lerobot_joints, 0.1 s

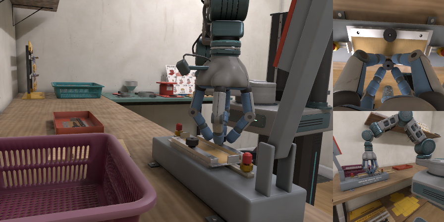R joints 31 -82 32 91 0 57 -167, 468 253 100, 0 0 -100, -78 -63 0, 26, tips 0 -22 157, 23 0 157, 0 22 157, -22 0 157. Torso joints 533. Camera 871 664 230, -54 -83 -15, -84 54 3
{"j1.pos": 30.9, "j2.pos": -82.5, "j3.pos": 32.0, "j4.pos": 91.1, "j5.pos": -0.5, "j6.pos": 56.9, "j7.pos": -167.1, "grip.pos": 16, "thumb_x.pos": 0.0, "thumb_y.pos": -22.3, "thumb_z.pos": 157.1, "index_x.pos": 23.0, "index_y.pos": 0.0, "index_z.pos": 157.1, "middle_x.pos": 0.0, "middle_y.pos": 22.5, "middle_z.pos": 157.2, "ring_x.pos": -21.6, "ring_y.pos": 0.0, "ring_z.pos": 157.2, "t1.pos": 532.6}

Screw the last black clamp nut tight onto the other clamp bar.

{"j1.pos": 30.8, "j2.pos": -82.4, "j3.pos": 31.9, "j4.pos": 91.1, "j5.pos": -0.5, "j6.pos": 57.0, "j7.pos": -165.2, "grip.pos": 13, "thumb_x.pos": 0.0, "thumb_y.pos": -20.9, "thumb_z.pos": 157.0, "index_x.pos": 19.0, "index_y.pos": 0.0, "index_z.pos": 157.1, "middle_x.pos": 0.0, "middle_y.pos": 18.5, "middle_z.pos": 157.3, "ring_x.pos": -17.6, "ring_y.pos": 0.0, "ring_z.pos": 157.2, "t1.pos": 532.6}
